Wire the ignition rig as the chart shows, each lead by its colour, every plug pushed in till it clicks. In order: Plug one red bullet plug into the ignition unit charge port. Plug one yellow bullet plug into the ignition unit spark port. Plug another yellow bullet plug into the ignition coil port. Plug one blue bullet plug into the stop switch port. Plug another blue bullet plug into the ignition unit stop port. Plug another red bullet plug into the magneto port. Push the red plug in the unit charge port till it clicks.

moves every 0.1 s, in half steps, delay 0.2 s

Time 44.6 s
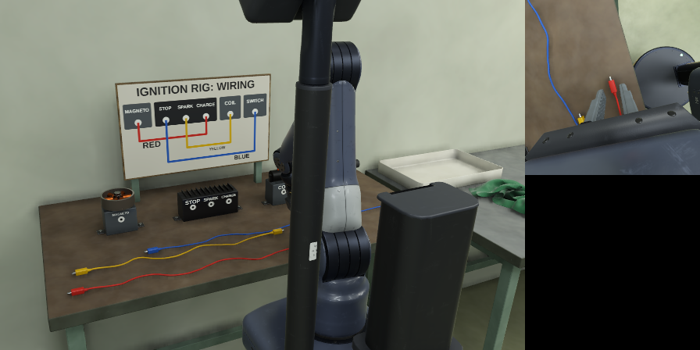C522 R539667553532594513539500408028e535546493

R500536500
R500532500
R500524500
R500514500
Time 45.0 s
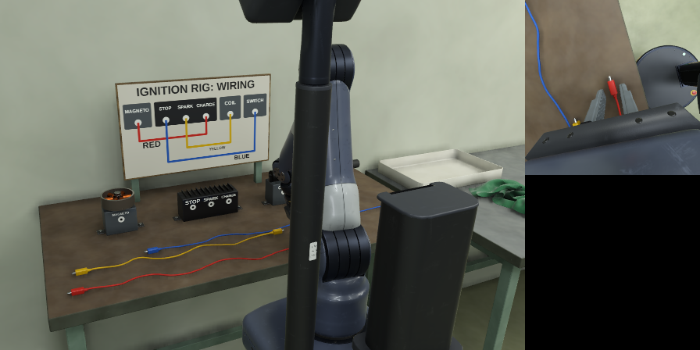C522 R539675553532594513539500408028e533549500

hold
hold
R502498499500500500472
hold
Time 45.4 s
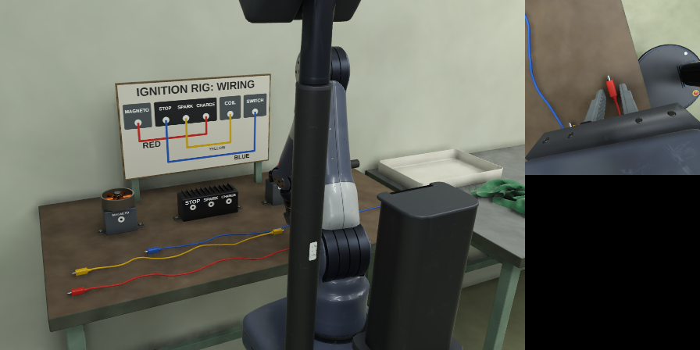C522 R538678553532594513539500408028e532550504

hold
hold
hold
hold
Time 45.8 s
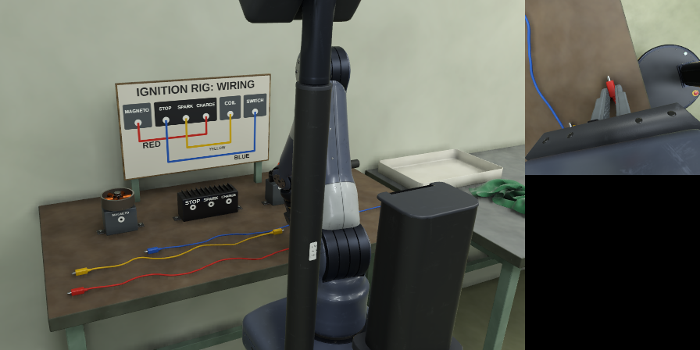C522 R539678553532594513539500408012e532550504

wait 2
R495476503500498500500
R491454508500494500500
R486444511500484500500
R486446513500470500500
